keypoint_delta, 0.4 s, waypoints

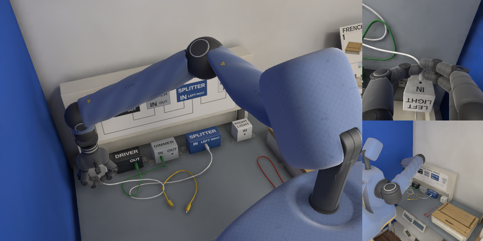R -365 994 881, -1 100 3, -92 0 -39, 0, tips 0 -13 159, 15 2 159, -15 11 160. Base. Camera 1030, -4 63 78, 100 6 0

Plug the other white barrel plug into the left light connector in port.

R497503511501501500501501500t500515490i500489493m500486492 B500500500
